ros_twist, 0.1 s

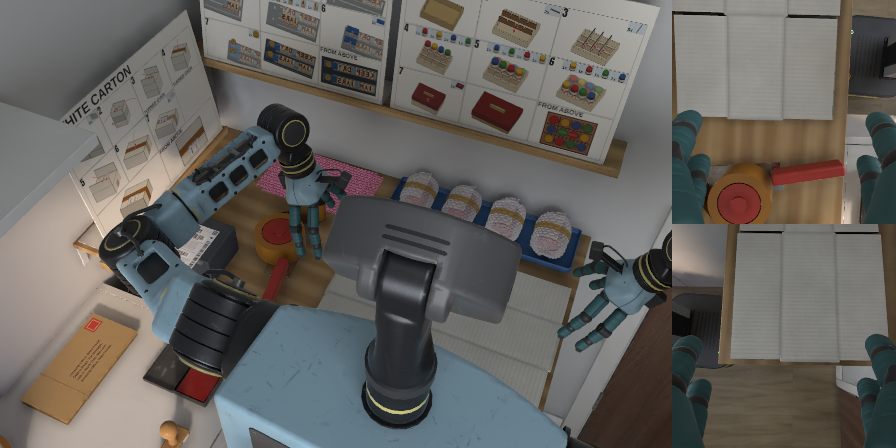R 508 -139 1070, -4 50 -87, 100 9 0, 112, tips 19 -66 131, 19 66 131, -19 66 131, -19 -66 131. L 468 323 1067, 3 -31 -95, -100 -9 0, 112, tips 19 66 131, 19 -66 131, -19 -66 131, -19 66 131. Base. Camera -261 -110 1993, 59 33 -74, 48 -88 -1

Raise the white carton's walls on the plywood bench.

right_twist: {linear: {x: 0.001, y: 0.000, z: -0.084}, angular: {x: 0.00, y: 0.00, z: 0.00}}
right_gripper: {position: 0.112}
right_thumb: {thumb_x: 0.000, thumb_y: 0.000, thumb_z: 0.000}
right_index: {index_x: 0.000, index_y: 0.000, index_z: 0.000}
right_middle: {middle_x: 0.000, middle_y: 0.000, middle_z: 0.000}
right_ring: {ring_x: 0.000, ring_y: 0.000, ring_z: 0.000}
left_twist: {linear: {x: -0.001, y: -0.002, z: -0.079}, angular: {x: 0.00, y: 0.00, z: 0.00}}
left_gripper: {position: 0.112}
left_thumb: {thumb_x: 0.000, thumb_y: 0.000, thumb_z: 0.000}
left_index: {index_x: 0.000, index_y: 0.000, index_z: 0.000}
left_middle: {middle_x: 0.000, middle_y: 0.000, middle_z: 0.000}
left_ring: {ring_x: 0.000, ring_y: 0.000, ring_z: 0.000}
cmd_vel: {linear: {x: 0.000, y: 0.000}, angular: {z: 0.00}}
